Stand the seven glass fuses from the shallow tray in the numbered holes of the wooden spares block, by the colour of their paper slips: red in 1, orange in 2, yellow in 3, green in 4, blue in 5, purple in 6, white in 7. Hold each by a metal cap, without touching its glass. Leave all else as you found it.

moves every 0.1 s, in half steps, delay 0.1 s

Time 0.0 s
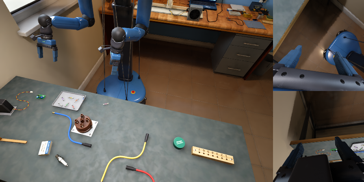C549 R354653445484591462597507476094e409623529 L464654424478597493479502598094e510622496

hold
L503494493494498499500
L510484483486492500500
L521466463474488501500
L534444437464484501500
L543430423460480499500
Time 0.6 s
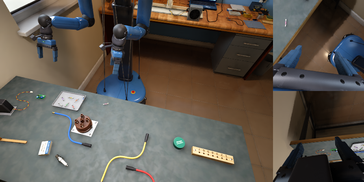C549 R354654445484591462597507476094e409623529 L467648418479595478473516595094e511622498

L547424418459480497500
L551422417458482496500
L554422420458484496500
L557422425459484495500
L559420428458482493500
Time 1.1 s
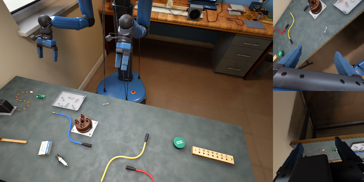C549 R354654445484591462597507476094e409623529 L481627396488579440459551576094e511622496

L559422434457482494500
L557428442457484491500
L545444456464486491500
L526466474474490494500
L512484489483496497500
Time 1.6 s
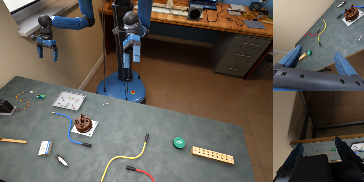C549 R354653445484591462597507476094e409623529 L495609380503553415454576546094e511622494

hold
hold
hold
hold
B503504502
B507511505
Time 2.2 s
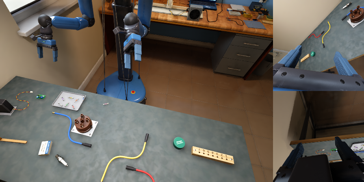C549 R354653445484591462597507476094e409623529 L496608380504549413454578542094e512622496

B511519509
B514525512
B518532515
B522538518
B525543521
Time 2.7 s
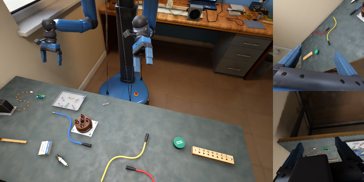C549 R367654432486591461598507480094e419623518 L511608372508549413452578540094e523622489

B528548523
B530552525
B532556527
B533558528
B533560528
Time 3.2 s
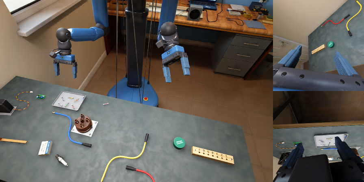C549 R401654402490591460599507489094e444623493 L549608356515549414449578535094e551622473

B533560529
B534560529
B534558528
B532556527
B530553526
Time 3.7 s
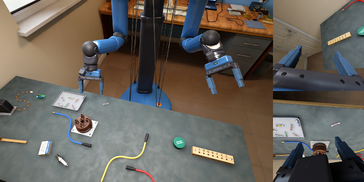C549 R445653371494591459600507500094e478623465 L598608341525549416445578530094e586622458

B529550524
B526545521
B523540519
B520534517
B516527514
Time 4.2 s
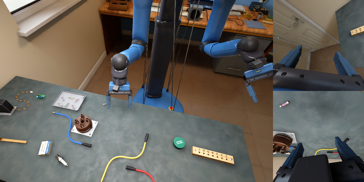C549 R483653349497591459599507509094e508623447 L638608333532549419443578525094e616622449

B512521510
B508514506
B504506503
hold
hold
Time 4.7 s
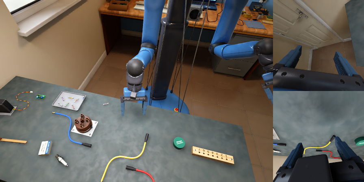C549 R498653342499591459599507512094e519623440 L654608331535549420442578523094e627622446

L496498501
hold
hold
hold
hold
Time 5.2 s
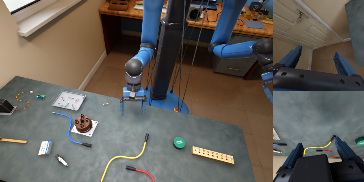C549 R498654342499591458599507512094e519623440 L653608331535549420442578523094e627622446

hold
R482492506504494499460 L494498499506506505500
R462484515510488497460 L489500498514516512500
R433482523513482494460 L478510493521526519500
R407484532511480492460 L466522490529534526500
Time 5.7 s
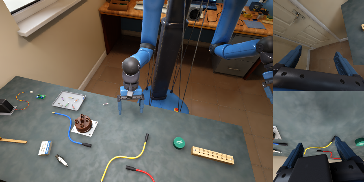C549 R494652343502592462598505517087e518623437 L652608331528554421440574530094e628622443

R396484537507480490460 L458530486528536532500
R393486539505480489460 L454536486525536536500
R393488539500480490464 L452540488522534538500
R393488539497480490500 L452542485518532539500
R393490539495482489500 L452546485512530541500
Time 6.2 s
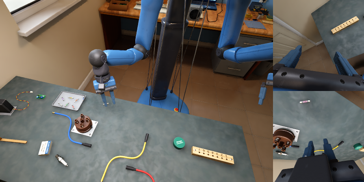C549 R466648353518593468593495536023e506621427 L640617328484574434438544565094e633619430

R395490538490484490500 L454546486507528541500
R396492540487486489500 L456546487506524543500
R394492541484486492500 L455548485503520542500
R393494539481486494500 L456550487499516543500
R395496538481488494500 L458550486496512542500
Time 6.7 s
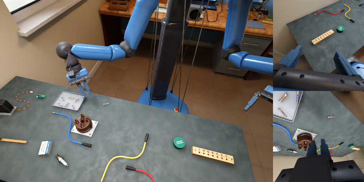C549 R437645364533587463585490551016e485614423 L628630323441563449445515582094e637617425

R397498539479490495500 L461550486495508538500
R403500537477490499500 L465550488494506533500
R419504531481494501500 L473544492495502523500
R437508525487496502500 L481538494496500515500
R458510517493498500500 L489528495
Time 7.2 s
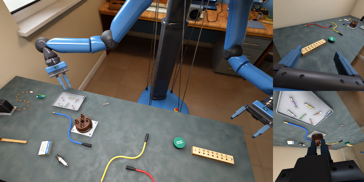C549 R410645374541576450579498561016e463601426 L617643320420537453449501586094e638616423

R479512508498500501500 L496516498
R492508503 L497508500500500500500
R498502501
hold
hold
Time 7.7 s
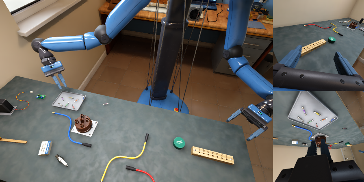C549 R404648377541575448579500562016e457596426 L616648319419534453450500586094e638615422

hold
L501500502
R500510500e500510500 L501510502e500510500
R500526500e500526500 L500526500e500526500
R500538500e500538500 L500538500e502538499
R500540500e500540500 L500540500e502540499
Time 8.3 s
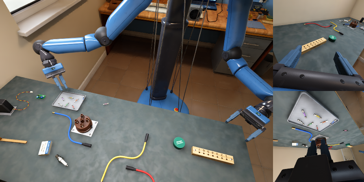C549 R404652377540575448579500562016e457599426 L616652320419534453450500586094e638618422

R500532500e500538500 L500532500e500538500
R500518500e500524500 L500518500e500524500
hold
hold
hold
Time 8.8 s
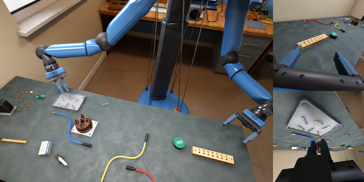C549 R404657377540575448579500562016e457607426 L616658319419534453450500586094e638626422

hold
R502502499
R509506489499500498500
R517510476496500498500
R523520467494502495500
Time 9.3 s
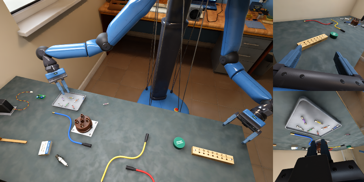C549 R405658375541574447579500562016e458607426 L616658320419534453450500586094e638625422

R528530463493502493500
R526538467495502496500
R519540474
R513536484
R507530493
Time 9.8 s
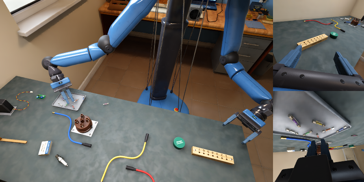C549 R411668366543571444580500561016e460609423 L616658319419534453450500586094e638625422

R503522498
R500512500
hold
R500502500
hold
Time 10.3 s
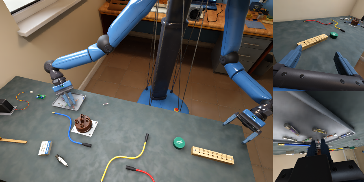C549 R412672366543571444580500560016e460608422 L616658320419534453450500586094e638625422

hold
R500498500500500500497
hold
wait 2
R501500502500500500497
hold
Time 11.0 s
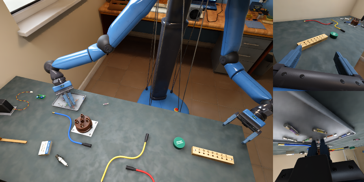C549 R412672366543571444580500560013e460608422 L616658320419534453450500586094e638625422

R498500501500500500497
hold
hold
hold
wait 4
R500476500
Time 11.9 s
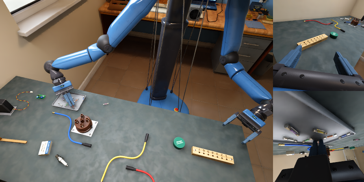C549 R412672366543571444580500561006e459608422 L616658320419534453450500586094e638625422

R502448496500496503500
R512418482499482513500
R522398465499468523500
R536404440496460530500 L502500499
R547422418494454533500
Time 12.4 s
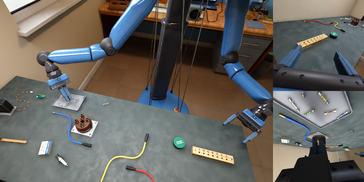C549 R415653360542576450568510573006e464611420 L616658320419534453450500586094e638625422

R555440405493450535500
R559454399493450535500
R566466399492450533500
R573474402489452533500
R579478404488452531500
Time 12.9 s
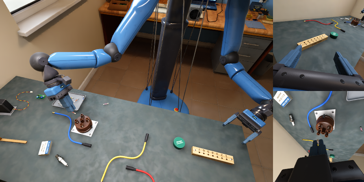C549 R431640334535586463521531593006e470609405 L616658319419534453450500586094e638625422

R586484410486452529500
R592488415486452529500
R599494422484454529500
R607496429482454527500
R611500436484456526500
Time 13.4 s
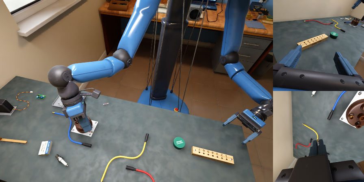C549 R456636310526590465469542585006e483609393 L616658319419534453450500586094e638625422

R615502445483456524500
R620504454483456524500
R624506464482458523500
R626506470481458521500
R630510479481458521500
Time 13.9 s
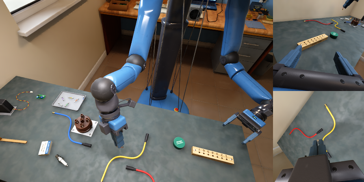C549 R489638296520590460428541556006e500614390 L616658319419534453450500586094e638625422

R630512486482460520500
R630512493481462518500
R631512498480462517500
R631514505480462517500
R630516511480462517500
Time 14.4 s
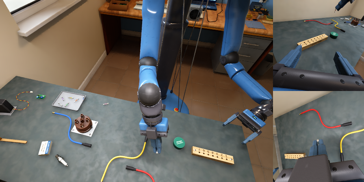C549 R526641293520585452407532517006e516620395 L616658319419534453450500586094e638625422

R631518515482464516500
R630518518480464514500
R630520521479464512500
R628522522478464513500
R628526522478464513500
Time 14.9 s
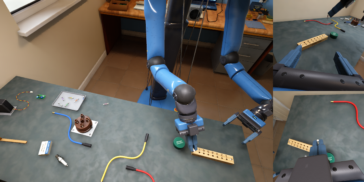C549 R562647298526579444404517479006e527624404 L616658319419534453450500586094e638625422

R628530517479466512500
R623536508481470511500
R615538497483474507500
R593540486490484503500
R565538478496494501500
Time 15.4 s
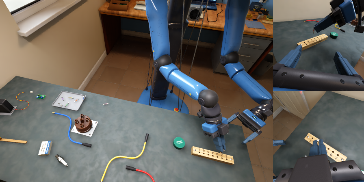C549 R596656300535571439413500451005e537624406 L616658319419534453450500586094e638625422

R536530482
R516522488
R503512493
hold
hold
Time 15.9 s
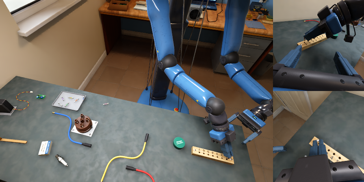C549 R603663296536571439414500449005e542620402 L616658319419534453450500586094e638625422

hold
hold
R501504502
R503510500
R503510500
R500506500
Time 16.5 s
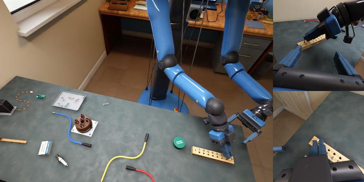C549 R603664296536571439414500450005e542620402 L616658319419534453450500586094e638625422

R500508500
R500508500
R500504500
hold
hold
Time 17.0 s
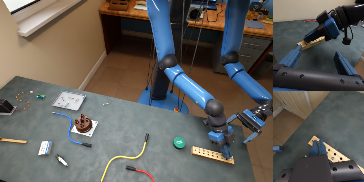C549 R604666296536571439414500450005e543620401 L616658319419534453450500586094e638625422

R498504501
R498508501
R500508500
R500504500498500501510
hold
hold
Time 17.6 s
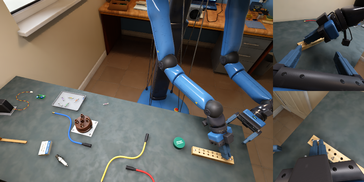C549 R604667296535570438414499450006e543620401 L616658319419534453450500586094e638625422

hold
hold
hold
hold
hold
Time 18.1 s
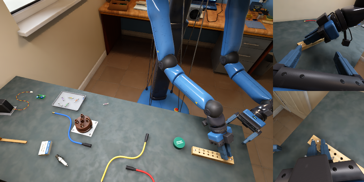C549 R603667296535570438414499450016e543620401 L616658319419534453450500586094e638625422

hold
R495480506
R482458513503504498500
R447446523508524487500
R413448530514544475500
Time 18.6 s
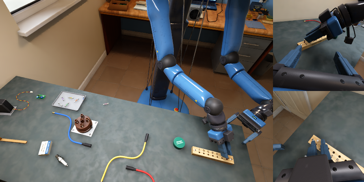C549 R602663298535571439413500451016e541621403 L616658319419534453450500586094e638625422

R394458531518554470500
R384466526517558468500
R380474524514558468500
R377480524514556468500
R377484524513556466500
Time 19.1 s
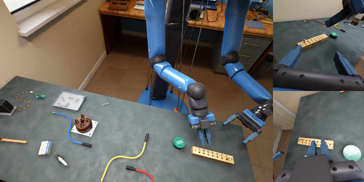C549 R573652305523572434404530498016e530628416 L616658319419534453450500586094e638625422

R376486526511558467500
R376486529508558467500
R377488531508556467500
R377492534507556468500
R376492536506556467500
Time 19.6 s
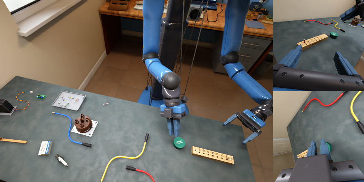C549 R540648313511573432431555548016e522632427 L616658319419534453450500586094e638625422

R379494540503556466500
R381494543503558466500
R380496546501558467500
R383498549500556466500
R385500552497556465500
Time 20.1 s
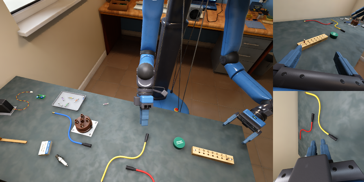C549 R507646325498573432485567573016e519633438 L616658319419534453450500586094e638625422

R385500555497558465500
R387502558496560466500
R389504562496560466500
R392506565493558466500
R394506568490560465500
